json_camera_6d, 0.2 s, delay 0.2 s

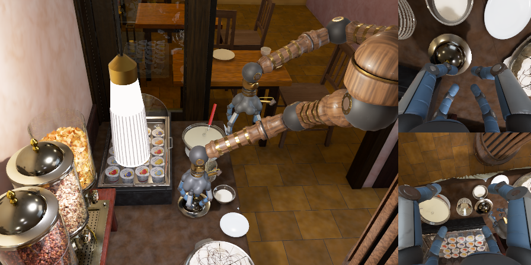R 203 -27 1586, -4 77 64, -75 40 -53, 149, tips 0 -85 179, 84 0 179, 0 84 179, -84 0 179. L -22 308 1582, -8 76 64, 93 29 -23, 50, tips 0 34 179, 36 0 179, 0 -35 179, -35 0 179. Camera 1372, 4 -77 -64
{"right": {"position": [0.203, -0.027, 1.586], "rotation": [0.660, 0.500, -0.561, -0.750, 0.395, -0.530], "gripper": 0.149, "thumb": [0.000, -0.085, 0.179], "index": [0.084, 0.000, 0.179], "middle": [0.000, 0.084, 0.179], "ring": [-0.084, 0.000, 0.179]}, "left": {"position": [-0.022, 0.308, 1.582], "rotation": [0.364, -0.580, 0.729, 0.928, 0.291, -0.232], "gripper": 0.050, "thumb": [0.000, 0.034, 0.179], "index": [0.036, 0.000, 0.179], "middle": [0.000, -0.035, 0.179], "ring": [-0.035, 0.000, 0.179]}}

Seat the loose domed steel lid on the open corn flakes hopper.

{"right": {"position": [0.203, -0.027, 1.586], "rotation": [0.660, 0.500, -0.561, -0.750, 0.395, -0.530], "gripper": 0.149, "thumb": [0.000, -0.084, 0.179], "index": [0.084, 0.000, 0.179], "middle": [0.000, 0.084, 0.179], "ring": [-0.085, 0.000, 0.179]}, "left": {"position": [-0.022, 0.293, 1.615], "rotation": [0.364, -0.580, 0.729, 0.928, 0.292, -0.231], "gripper": 0.032, "thumb": [0.000, 0.025, 0.179], "index": [0.025, 0.000, 0.178], "middle": [0.000, -0.024, 0.178], "ring": [-0.024, 0.000, 0.178]}}
